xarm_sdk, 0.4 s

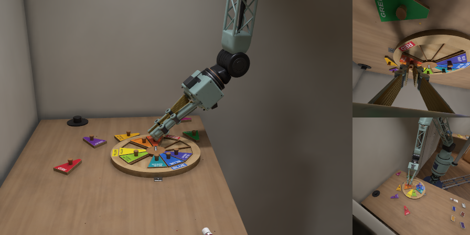R 756 334 55, 44 64 -63, -83 56 0, 13. Base. Camera -56 1311 577, 56 -75 -35, -80 -60 0
arm.set_servo_cartesian([756.0, 334.3, 55.2, -179.7, 51.1, -124.1])
arm.set_gripper_position(61)
base.move(0.0, 0.0, 0.0)

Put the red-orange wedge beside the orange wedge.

arm.set_servo_cartesian([756.0, 334.3, 55.6, -179.8, 51.1, -124.1])
arm.set_gripper_position(111)
base.move(0.1, 0.0, 0.0)
